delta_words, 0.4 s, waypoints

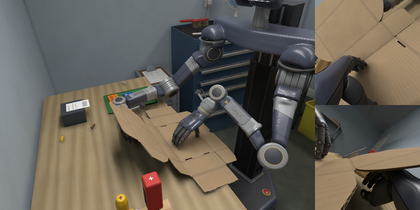R -127 643 732, 26 63 -73, 22 -77 -60, 10, tips 15 35 124, 21 60 126, 4 60 125, -12 60 122, -27 62 109. L 89 662 751, -12 99 -5, 91 13 40, 96, tips 15 12 123, 21 -106 124, 5 -106 125, -13 -107 122, -28 -104 102. Base. Camera 1480, -3 54 84, 100 6 0

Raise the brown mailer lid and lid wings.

R right 40 up 40 away 20 ccw 11 close 1t500500500i500500500m500500500r500501500l500500500 L left 2 down 10 near 2 tipaway 3 tipright 7t503497501i500500500m500502500 B499500500
